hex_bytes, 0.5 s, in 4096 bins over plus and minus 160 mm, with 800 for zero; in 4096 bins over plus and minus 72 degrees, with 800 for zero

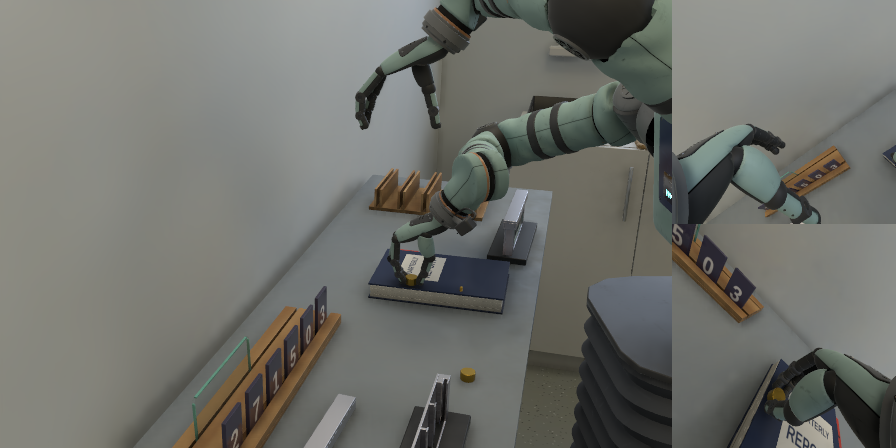R 122 530 1164, 0 100 0, -93 0 37, 13, tips 14 24 105, 18 50 105, 4 50 105. L 86 244 1034, 0 100 0, 100 0 -8, 81, tips 13 7 104, 18 -86 105, 3 -86 105. Base. Camera 571, 0 35 94, 100 -1 0

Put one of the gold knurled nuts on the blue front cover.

7CD818685801808823B4080477E80F80688680A7FF87180558FA68D817FF806A7856580275F7FE7FE8827FE801879800800800800
